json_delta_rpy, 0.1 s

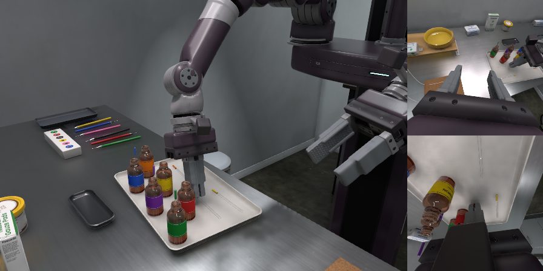R 610 -46 881, 12 32 -94, -99 15 -7, 3. L 556 198 1026, 74 -32 -59, -41 -91 -3, 60. Camera 961 411 1252, -58 -71 -40, -77 63 -1

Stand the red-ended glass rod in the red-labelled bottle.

{"right": {"position": {"x": -1.3, "y": 1.5, "z": 5.2}, "rotation": {"roll": -0.9, "pitch": -3.3, "yaw": 2.0}, "grip": 0.00}}
